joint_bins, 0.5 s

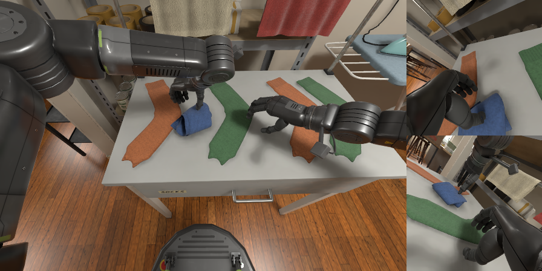R joints 132 69 -141 124 -117 3 -154, 474 -173 863, 29 35 -89, 58 68 45, 47, tips 15 16 125, 21 78 125, 4 78 125, -12 78 122, -28 80 110. L joints 115 9 -106 89 74 -98 123, 552 38 877, 1 2 -100, -70 -72 -2, 46, tips 15 -16 124, 21 -77 126, 4 -77 125, -13 -78 121, -28 -79 109. Torso joints 182. Base. Head 0 46. Camera 154 -2 1252, 57 0 -82, 0 -100 0

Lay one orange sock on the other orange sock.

128 128 128 128 128 128 128 126 128 128 128 128 128 128 128 128 128 128 128 128 128 128 128 135 129 133 127 131 121 122 120 128 128 128 128 128 128 128 128 128 128 128 128 128 128 128 128 128 128 128 128 128
